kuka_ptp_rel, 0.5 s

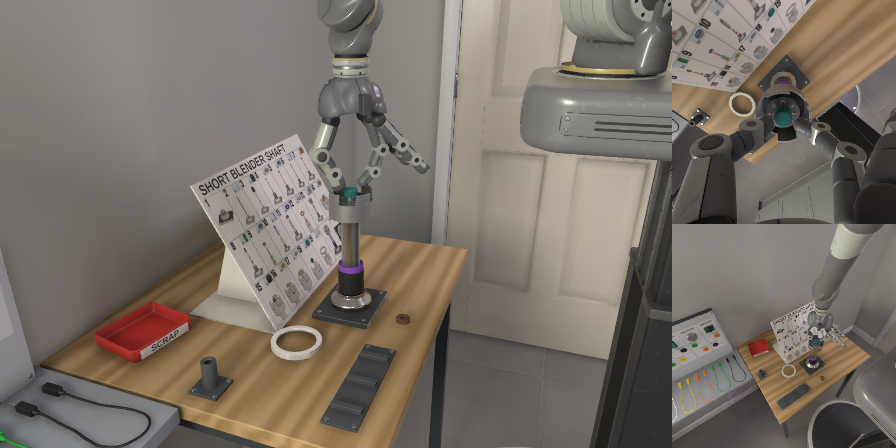R joints -35 29 -34 133 -136 -31 -63, 440 29 1045, 0 0 -100, -74 -67 0, 24, tips 0 -25 176, 30 125 157, 0 23 178, -30 125 157. Torso joints 949. Base. Camera 142 885 1326, 33 -86 -38, -94 -35 -1

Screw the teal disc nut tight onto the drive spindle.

PTP_REL {A1 5.16, A2 0.18, A3 5.83, A4 0.23, A5 -3.21, A6 3.45, A7 -19.27}
GRIP(18.5)
SET_thumb({thumb_x 0.0, thumb_y 4.8, thumb_z 0.2})
SET_middle({middle_x 0.0, middle_y -4.5, middle_z 0.1})
